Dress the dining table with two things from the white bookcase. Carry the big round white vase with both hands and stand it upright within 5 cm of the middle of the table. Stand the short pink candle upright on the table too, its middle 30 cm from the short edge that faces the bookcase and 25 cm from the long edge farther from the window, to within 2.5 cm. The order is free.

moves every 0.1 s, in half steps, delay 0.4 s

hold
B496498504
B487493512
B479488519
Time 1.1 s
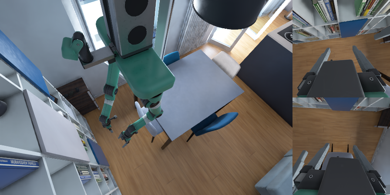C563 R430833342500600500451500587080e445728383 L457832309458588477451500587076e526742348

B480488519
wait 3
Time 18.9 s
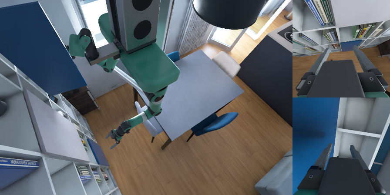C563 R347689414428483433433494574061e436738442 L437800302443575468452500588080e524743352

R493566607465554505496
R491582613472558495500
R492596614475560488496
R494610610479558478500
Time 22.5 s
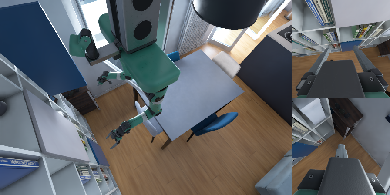C563 R391821448450586512523500597000e475743429 L437800301442575468452500588080e525743351

B500563501
B500564500
B500561500
B500555500
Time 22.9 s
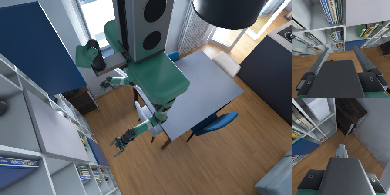C563 R401822432450586512523500597000e484743415 L447800285442575468452500588080e533743337

B500547500
B500536500
B500524500
hold
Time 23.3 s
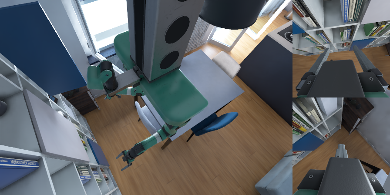C563 R415822408450586512523500597000e498743392 L462800262443575468452500588080e548743315

hold
hold
hold
hold
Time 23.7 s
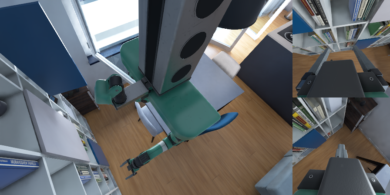C563 R422822396450586512523500597000e507743378 L469800250442575468452500588080e556743301

hold
R495480496501498507500
R488454493502498516500
R480416485505494530500
R473384480507492542500
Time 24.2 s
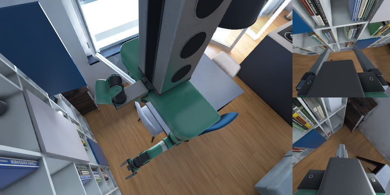C563 R422822397450586512523500597000e507743378 L469800251442575468452500588080e556743301

R467358476510490549500
R463344474510490554500
R459340474510490556500
R454338475508490553500
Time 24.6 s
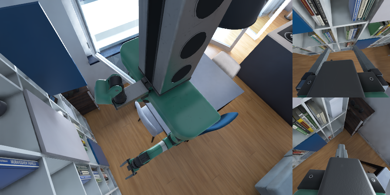C563 R420814396442580512521500598000e510742377 L469800251442575468452500588080e556743301

R446342478506490550500
R436346482505488545500
R428348486505488541500
R424352490504488538500
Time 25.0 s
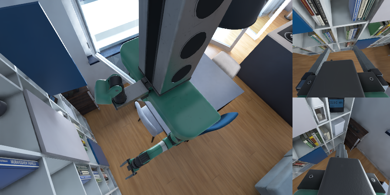C563 R414790392421560513516500599000e521739377 L469800251443575468452500588080e556743301

R426362496503488534500
R428378507503490529500
R435408527502492522500
R441442549501496513500
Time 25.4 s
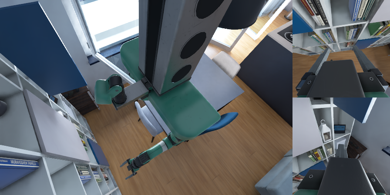C563 R404765389408539509510500600000e522739378 L469800251442575468452500588080e556743301

R449470568500500506500
R454486576501504503500
R448496585500508500500
R437500591501508498500
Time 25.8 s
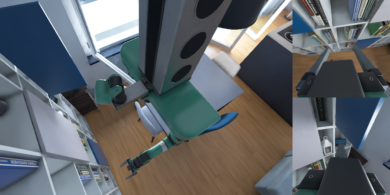C563 R393747391403525505505500600000e513742377 L469800251442575468452500588080e556743301

R418500594499508497500
R399498593502508496500
R384498582
R373496567500502496500
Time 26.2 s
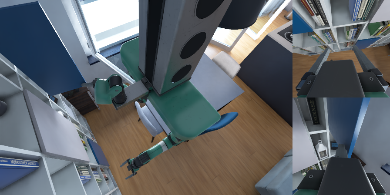C563 R385745403403523506506500600000e502744378 L469800251442575468452500588080e556743301

R364490548
R359484529499498497500
R356476508500496500500
R357470491500492500500
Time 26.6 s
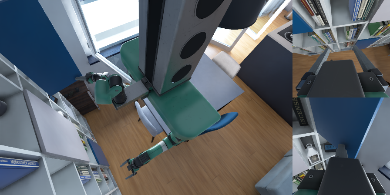C563 R369745417404525509510500600000e485743385 L469800251442575468452500588080e556743301

R362462474501490503500
R369454461500488504500
R383450452500488504500
R400450448500486506500
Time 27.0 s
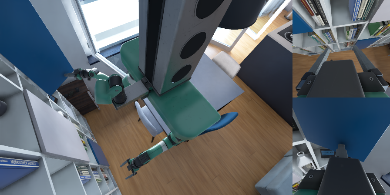C563 R347742422404525508508500600000e465736394 L469800251442575468452500588080e556743301

R423454451500488506500
R441462459500490504500
R461472469501492503500
R470480477501494503500
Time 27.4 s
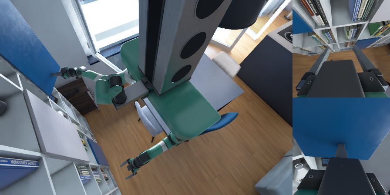C563 R326735417403523502502500600000e446724397 L469800251442575468452500588080e556743301

R481486483499494502500
R487490488499496502500
R500492496
R516494504
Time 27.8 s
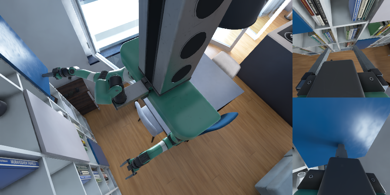C563 R317729411402520496496500600000e437714397 L469800251442575468452500588080e556743301

R539496516
R560498522
R587496514
R609498497500498500500
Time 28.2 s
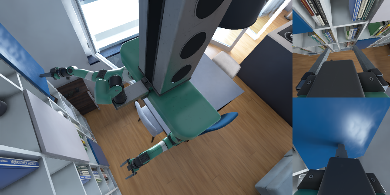C563 R315728409402519494494500600000e435711397 L469800251442575468452500588080e556743301

R621504468501496498500
R625514443502492496500
R618526417500488494500
R613536399501484492500
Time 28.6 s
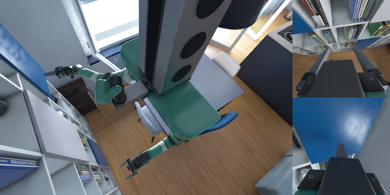C563 R325727412402520494494500600000e442719397 L469800251443575468452500588080e556743301

R606544390502482490500
R603548385502480490500
R603548385502480490500
R604548383502480490500
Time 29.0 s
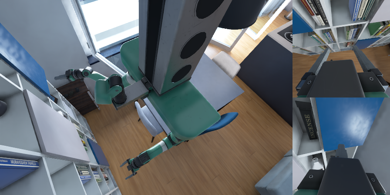C563 R344729403403522490490500599000e458733393 L469800251443575468452500587080e556743301

R603548385502480490500
R597548389502482490500
R582540406502484490500
R564530429501486492500
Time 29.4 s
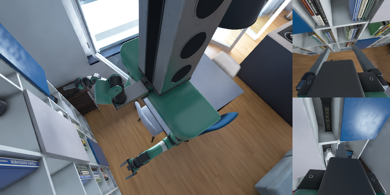C563 R361737385406528482481499598000e473740386 L469800251443575468452500587080e556743300

R540518456
hold
hold
R502502496
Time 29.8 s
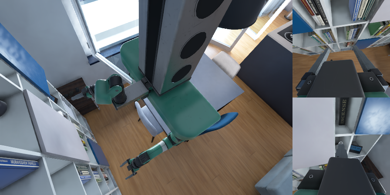C563 R376744369409533474472499596000e488744381 L469800251443575468452500588080e556743300

hold
hold
R485498511499502502500
R469494524499504502500
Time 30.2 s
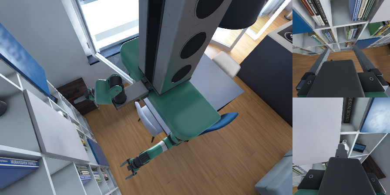C563 R379745365411534471469500595000e492744381 L469800251442575468452500588080e556743301

R442486546498508504500
R421482565498512504500
R405478578500514506500
R398476586500516506500
R395476589500516506500
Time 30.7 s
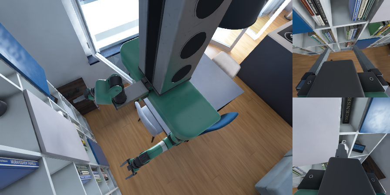C563 R376745367410534472470500595000e490744381 L469800251442575468452500588080e556743301

R394476590500518506500
R394476590500518506500
R394474590500518506500
R394474590500518506500
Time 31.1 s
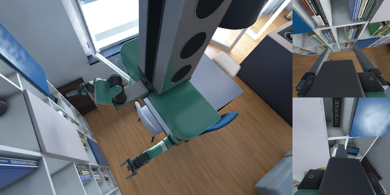C563 R362742379407531478477500597000e478742383 L469800251442575468452500588080e556743301

R394474590500516506500
R394476590499516508500
R395476587500516506500
R403474573500514506500
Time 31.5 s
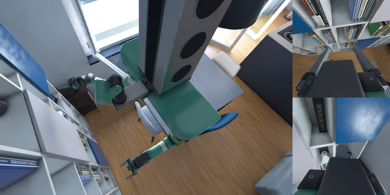C563 R345738393405527486486500599000e463737388 L469800251442575468452500588080e556743301

R413472553500510506500
R435476527
R454480507498502504500
R470484494499498502500
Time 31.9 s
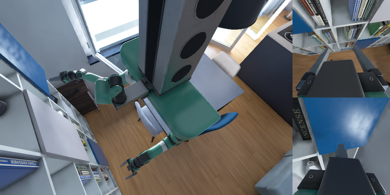C563 R328734407403523494494500600000e449726394 L469800251442575468452500588080e556743301

R479486489
R485488489499496502500
R487490488
R490494492
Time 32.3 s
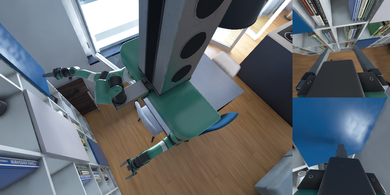C563 R318730411402520496496500600000e438715397 L469800251442575468452500588080e556743301

R492494493502498501500
R492494493
R494494493
R496496494500498500500
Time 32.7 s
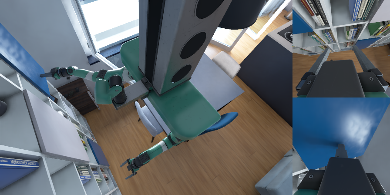C563 R315728410402520495495501600000e435711397 L469800251442575468452500588080e556743301

hold
R506498502
R516498509
R533500520
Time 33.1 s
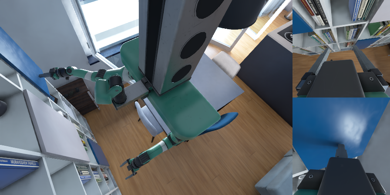C563 R314727408402519494494500600000e434709397 L469800251442575468452500588080e556743301

R550500525
R572498521
R589498509
R605500487
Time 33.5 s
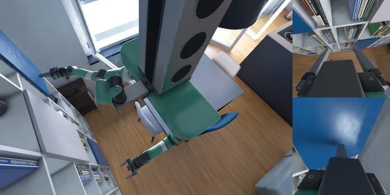C563 R315727409402519493493500600000e434710397 L469800251442575468452500588080e556743301

R613504466500496500500
R613514440500492496500
R605524422500488494500
R599534406501486492500
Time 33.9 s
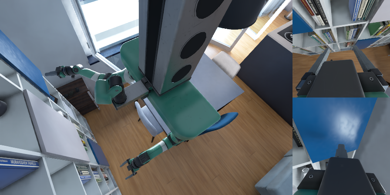C563 R326727412402519493493500600000e443720397 L469800251443575468452500588080e556743301

R595540401501484492500
R594544398502484490500
R594544396502482490500
R593544395502482490500
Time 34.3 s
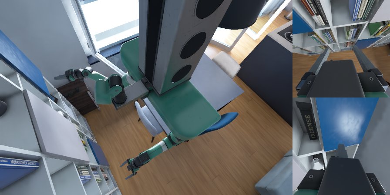C563 R344729403403522490490500599000e458733393 L469800251443575468452500587080e556743301

R593544395502482490500
R592544397502482490500
R588542400501484492500
R575536416501486492500
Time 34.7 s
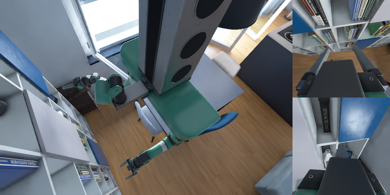C563 R359736387405527482482500598000e471740386 L469800251443575468452500587080e556743300

R557528435500488494500
R536516461
hold
hold
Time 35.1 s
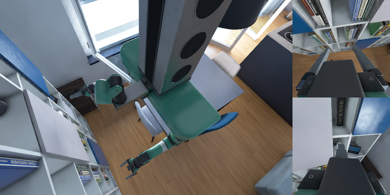C563 R373743371409532475473500596000e485743382 L469800251443575468452500587080e556743301

hold
hold
hold
hold
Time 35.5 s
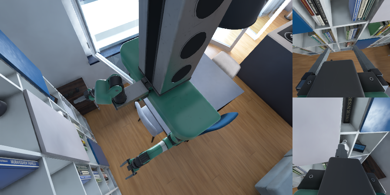C563 R379745365410534471470500595000e492744381 L469800251443575468452500588080e556743301

B495508500
B487521500
B479533500
B477536500
B481530500
B489518500
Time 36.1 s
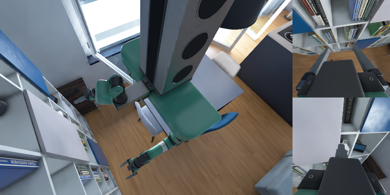C563 R381745364411534471469500595000e493744380 L470800250442575468452500588080e557743300

hold
hold
hold
hold
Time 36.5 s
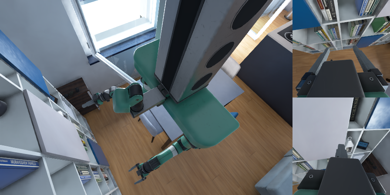C563 R396746356411534471469500595000e507744373 L486800243443575468452500588080e572743293

hold
R498502499
R487508501501498498500
R471516501
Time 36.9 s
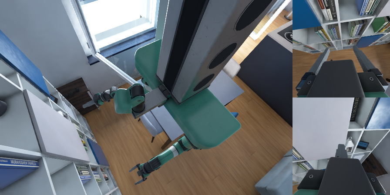C563 R396745356411534471469500595000e509744372 L486800243442575468452500588080e573743292

R446528504502494496500
R425538504504492495500
R410544509505492493500
R405542511505492493500
R405538515503492493500
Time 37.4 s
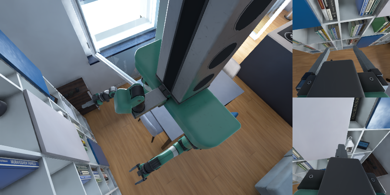C563 R393747356411535470468500595000e507744372 L486800243442575468452500588080e573743292

R409532517503492493500
R412526520502492494500
R415520523502494494500
R420514526502494494500
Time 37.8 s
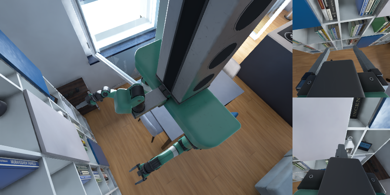C563 R380754357414538467464499593000e494742374 L486800243442575468452500588080e573743292

R427510526502496494500
R441506523
R456502517502498496500
R474500511
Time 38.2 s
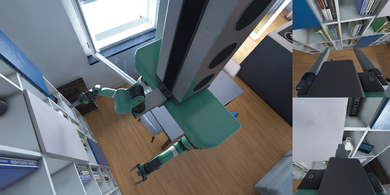C563 R366758360417541464460500592000e479736376 L486800243442575468452500588080e573743292

hold
hold
R499500502
hold
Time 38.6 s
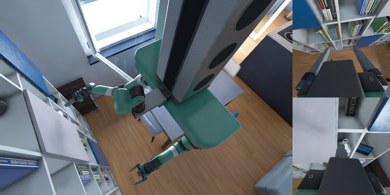C563 R356759364418544462458500591000e468729379 L486800243442575468452500588080e573743292

hold
R490500494
R478500485
R463500474
R455500467
R448500464
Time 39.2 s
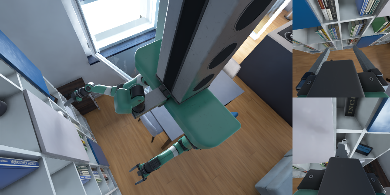C563 R355759365418544462458500591000e466728379 L486800243442575468452500588080e573743292

R450500464
R460500466
R475500470
R488500476
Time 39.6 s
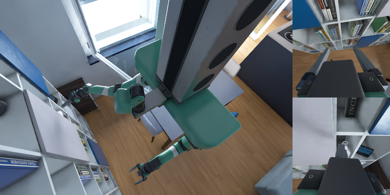C563 R351759361418544462458500591000e461724378 L486800243442575468452500588080e573743292

R497500481
R500500489
hold
hold
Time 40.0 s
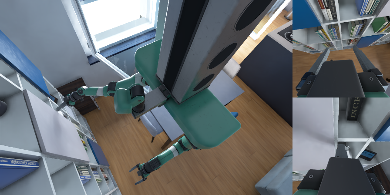C563 R344759356418544462458500591000e453715376 L486800243442575468452500588080e573743292

hold
R501500498
R502500494
R505500489
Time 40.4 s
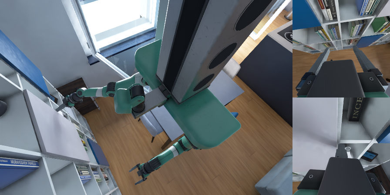C563 R343759354418544462458500591000e452715375 L486800243442575468452500588080e573743292

R508500486
R509500484
R510500480
R510500480498498499500 L501500498
R511500483
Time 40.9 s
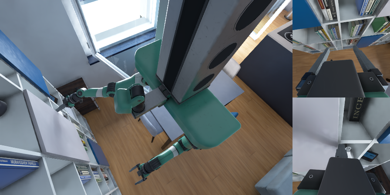C563 R344759353418544462458500591000e453715375 L486800243442575468452500588080e573743292

R515500489
R525500493497494501500
R533500498
R544500503
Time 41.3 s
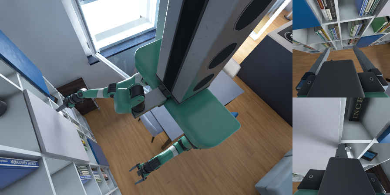C563 R344759353418544464460499592000e454717374 L485800243442575468452500588080e573743292

R552500506496494500500
R558500506
R563500509495496502500
R572498510496496505500
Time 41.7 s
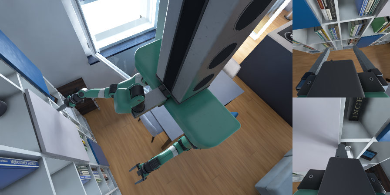C563 R346759354418544464460499592000e457720374 L485800243442575468452500588080e573743292

R577498512495494507500
R583496513494494508500
R585494513494492510500
R582492512493492512500
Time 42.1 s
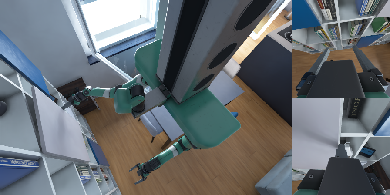C563 R353759358418543463459500591000e465727376 L485800243442575468452500588080e573743292

R572492510493492512500
R554490505494494510500
R539490501494494508500
R523490496
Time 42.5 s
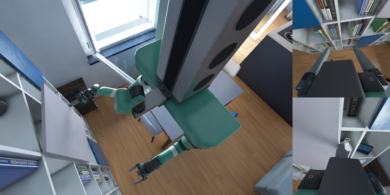C563 R365759363416539463459499591000e478735377 L486800243443575468452500588080e573743292

hold
hold
hold
hold
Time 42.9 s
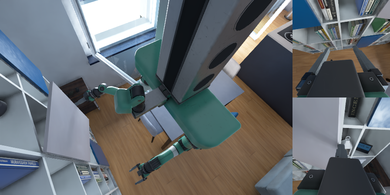C563 R375759366415534460458500591000e487740378 L486800243443575468452500588080e573743292

R496496500497498501500
R492494503497498503500
R485500509497496503500
R478514512497496501500
R462532502502492496500
